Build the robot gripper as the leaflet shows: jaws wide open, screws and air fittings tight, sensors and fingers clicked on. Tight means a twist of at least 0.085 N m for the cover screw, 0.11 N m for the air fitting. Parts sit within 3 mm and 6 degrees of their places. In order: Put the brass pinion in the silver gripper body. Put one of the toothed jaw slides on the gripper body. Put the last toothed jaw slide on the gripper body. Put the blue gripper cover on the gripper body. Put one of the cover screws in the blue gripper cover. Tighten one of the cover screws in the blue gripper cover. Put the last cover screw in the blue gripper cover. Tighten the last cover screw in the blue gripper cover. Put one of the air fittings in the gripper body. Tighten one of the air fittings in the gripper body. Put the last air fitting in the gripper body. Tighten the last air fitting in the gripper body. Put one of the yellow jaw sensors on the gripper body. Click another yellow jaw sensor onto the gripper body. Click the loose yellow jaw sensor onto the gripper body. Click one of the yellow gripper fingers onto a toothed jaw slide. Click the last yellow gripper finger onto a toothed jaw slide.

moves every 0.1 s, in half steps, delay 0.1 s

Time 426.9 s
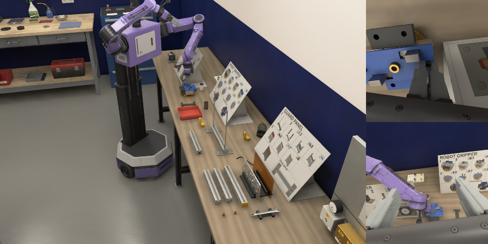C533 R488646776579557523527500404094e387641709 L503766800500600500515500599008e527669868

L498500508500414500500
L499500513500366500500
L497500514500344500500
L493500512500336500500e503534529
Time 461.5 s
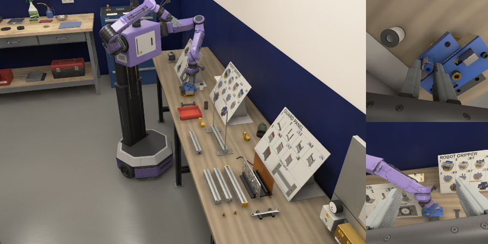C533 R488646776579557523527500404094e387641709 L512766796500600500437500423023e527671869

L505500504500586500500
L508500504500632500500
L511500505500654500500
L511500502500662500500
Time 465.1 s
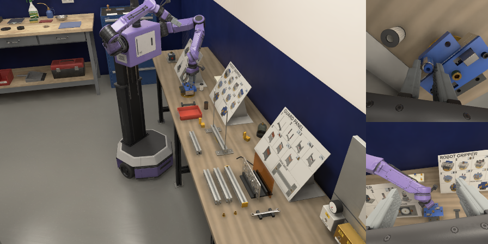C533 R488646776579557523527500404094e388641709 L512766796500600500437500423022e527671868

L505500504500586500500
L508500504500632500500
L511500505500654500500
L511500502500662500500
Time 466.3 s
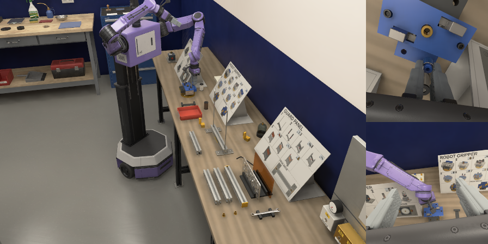C533 R488646776579557523527500404094e387641709 L515766795500600500459500591016e526664864

L501500490500656500500
L500500493500616500500
L499500496500562500510
L501500502500482500507
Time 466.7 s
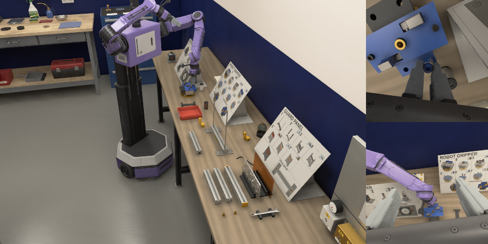C533 R488646776579557523527500404094e387641709 L515766794500600500539500592016e525662861

L502500506500414500500
L501500509500368500500
L499500510500346500500
L498500511500338500500
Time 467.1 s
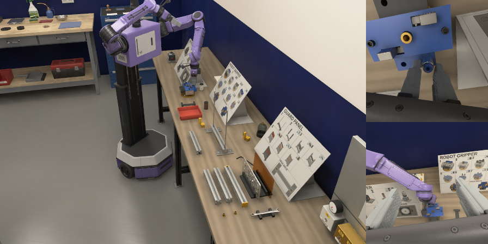C533 R488646776579557523527500404094e387641709 L516766795500600500505500600023e525662862

L495500511500336500500
L494500509500336500500
L491500508500336500500
L492498506500336500500
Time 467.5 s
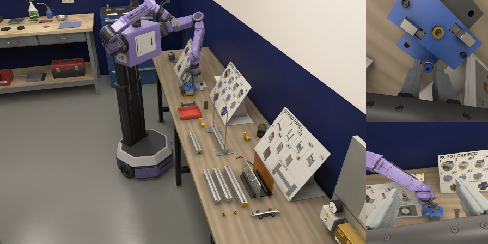C533 R488646776579557523527500404094e387641709 L515766796500600500427500569023e526664865

L489500505500334500500e505526518
L488500501500334500500
L489500498500334500500
L489500495500336500500
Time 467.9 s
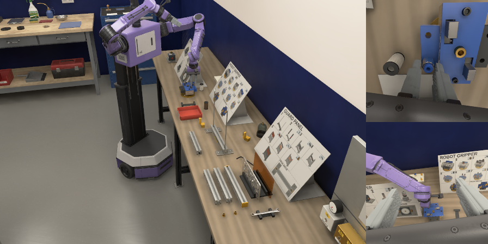C533 R488646776579557523527500404094e387641709 L513766797500600500401500488023e527668868

L492500496500344500500
L492500496500384500500
L496500498500438500477
L501500502500518500500
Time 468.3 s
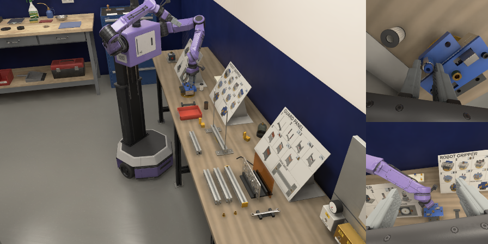C533 R488646776579557523527500404094e387641709 L512766796500600500437500423022e527671869

L505500504500586500500
L508500504500632500500
L511500505500654500500
L511500502500662500500
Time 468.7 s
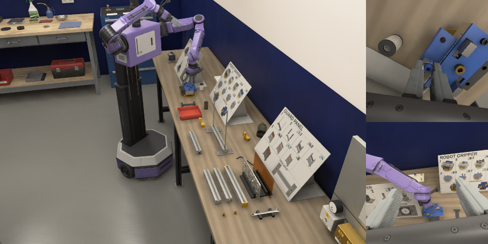C533 R488646776579557523527500404094e387641709 L513766796500600500412500453016e527670868

L512500499500664500500
L511500498500664500500
L511500495500664500500
L510500493500664500500
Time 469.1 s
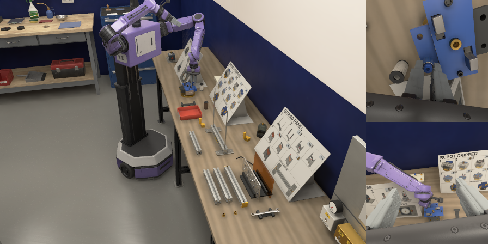C533 R488646776579557523527500404094e387641709 L514766796500600500407500537016e526666867

L507500493500666500500
L506500491500666500500
L503500491500666500500
L501500490500666500500
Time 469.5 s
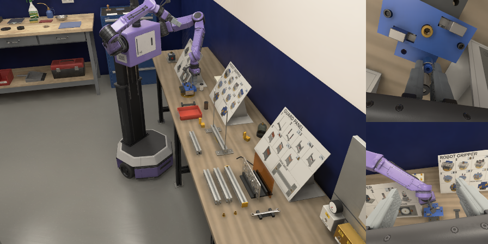C533 R488646776579557523527500404094e387641709 L515766795500600500459500591016e526663864

L499500491500656500500
L500500493500616500500
L499500496500568500500
hold
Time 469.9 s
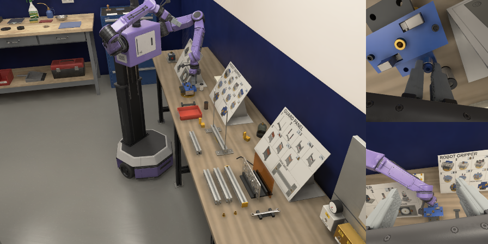C533 R488646776579557523527500404094e387641709 L515766794500600500544500590016e525661861

hold
hold
hold
L502500503500452500510
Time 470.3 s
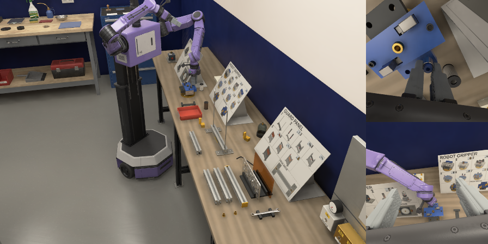C533 R488646776579557523527500404094e387641709 L515766794500600500551500586016e525661860

L502500506500404500507
L502500511500362500500
L501500512500344500500
L498500511500338500500
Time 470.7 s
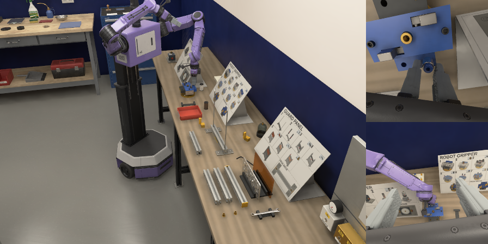C533 R488646776579557523527500404094e387641709 L515766795500600500506500600023e525662862

L495500511500336500500e506522527
L493500507500336500500
L491500508500334500500
L492500506499334498500
